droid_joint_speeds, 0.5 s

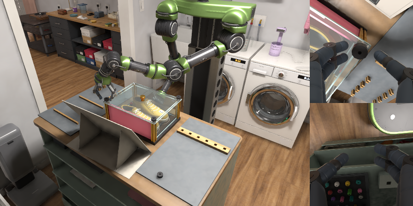R joints -4 -34 95 -43 -71 -68, 186 -285 548, 0 0 -100, 0 100 0, 42, tips 0 -30 145, 12 29 147, -12 29 147. L joints -37 62 52 14 -78 158, 658 -242 1037, -1 3 -100, 50 -87 -3, 42, tips 0 30 145, 12 -29 146, -12 -30 147. Torso joints 558. Base. Camera 1413 647 1748, -68 -49 -55, -59 81 0

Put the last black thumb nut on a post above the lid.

[-0.01, 0.00, 0.00, 0.00, 0.00, 0.00, 0.67, 0.000, 0.000, 0.000, 0.000, 0.000, 0.000, 0.000, 0.000, 0.000, 0.26, -0.11, 0.43, 0.12, -0.29, -0.05, 0.59, 0.000, 0.000, 0.000, 0.000, 0.000, 0.000, 0.000, 0.000, 0.000, 0.000, 0.000, 0.000, 0.000]
